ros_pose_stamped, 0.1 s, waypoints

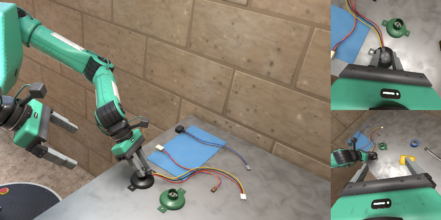R 462 -445 284, 74 18 -65, 18 -98 -7, 110. L 637 -258 51, 54 -26 -80, -43 -90 0, 34. Camera 622 -1033 757, 7 85 -52, 100 -3 9
right_pose: {position: {x: 0.4622, y: -0.4447, z: 0.2845}, orientation: {x: -0.906, y: -0.069, z: -0.411, w: 0.071}}
right_gripper: {position: 0.1100}
left_pose: {position: {x: 0.6365, y: -0.2582, z: 0.0507}, orientation: {x: 0.924, y: -0.211, z: 0.311, w: 0.071}}
left_gripper: {position: 0.0338}

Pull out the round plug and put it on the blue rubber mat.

right_pose: {position: {x: 0.4624, y: -0.4439, z: 0.2850}, orientation: {x: -0.906, y: -0.069, z: -0.411, w: 0.070}}
left_pose: {position: {x: 0.6362, y: -0.2577, z: 0.0566}, orientation: {x: 0.924, y: -0.211, z: 0.311, w: 0.066}}
left_gripper: {position: 0.0000}
